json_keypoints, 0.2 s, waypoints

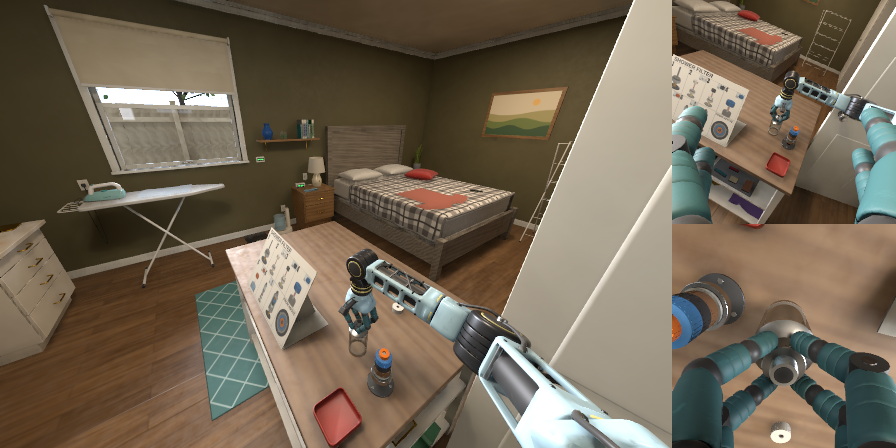R 557 -318 950, -1 0 -100, 91 41 -1, 8, tips 19 -12 130, 19 13 130, -19 12 130, -19 -13 130. L 379 183 1381, 41 -87 -27, -83 -48 28, 112, tips 19 66 131, 19 -66 131, -19 -66 131, -19 66 131. Base. Camera 138 -39 1518, 82 -39 -42, -43 -90 0
{"right": {"points": [558.4, -318.6, 1069.9, 544.5, -323.9, 950.0, 570.4, -312.3, 949.8], "thumb": [19.1, -12.0, 130.1], "index": [18.6, 12.6, 130.2], "middle": [-18.6, 12.1, 130.0], "ring": [-18.6, -12.5, 130.2]}, "left": {"points": [329.8, 287.0, 1412.6, 324.6, 150.9, 1398.7, 434.3, 214.2, 1362.4], "thumb": [18.6, 66.1, 131.0], "index": [18.6, -66.2, 131.0], "middle": [-18.6, -66.2, 131.0], "ring": [-18.6, 66.2, 131.0]}, "base": [0.0, 0.0, 0.000]}

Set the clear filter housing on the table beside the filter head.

{"right": {"points": [560.2, -318.1, 1037.9, 550.7, -320.8, 917.9, 569.8, -315.0, 917.9], "thumb": [18.0, -5.4, 127.1], "index": [19.6, 0.3, 124.8], "middle": [-17.6, 1.6, 125.5], "ring": [-17.6, 0.3, 124.8]}, "left": {"points": [329.7, 287.1, 1412.4, 324.5, 151.0, 1398.6, 434.2, 214.2, 1362.5]}}
